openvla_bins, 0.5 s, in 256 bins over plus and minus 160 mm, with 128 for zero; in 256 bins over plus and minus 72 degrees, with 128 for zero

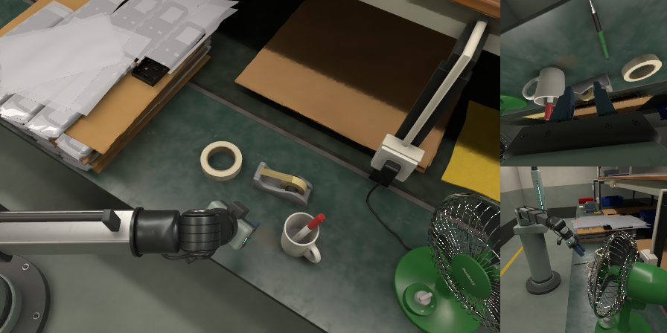R -10 118 840, 34 5 94, -76 -58 30, 38. Camera 909, 3 -50 -87

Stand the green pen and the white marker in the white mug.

83 137 149 132 117 104 102
